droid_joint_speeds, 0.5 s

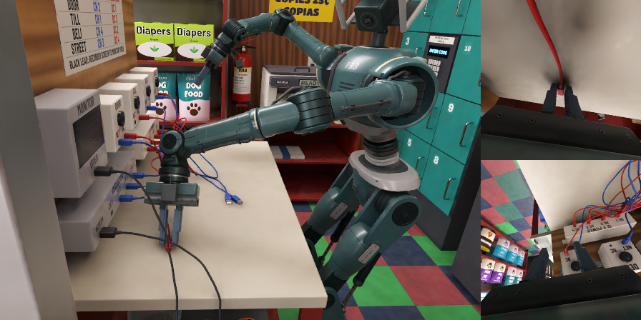R joints 130 38 -120 100 -91 62 -118, 572 -186 249, 57 -1 -82, 2 100 1, 50. L joints 90 32 -117 52 -107 79 -69, 610 429 16, 5 56 -83, -100 9 0, 16. Torso joints 401. Base. Camera 517 1041 456, -8 -92 -38, -100 7 4

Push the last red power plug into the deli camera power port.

[0.00, 0.00, 0.00, 0.01, 0.00, 0.00, 0.00, 0.55, 0.04, 0.05, 0.00, 0.09, -0.01, 0.01, 0.02, 1.00, 0.000, 0.000, 0.000, 0.000]
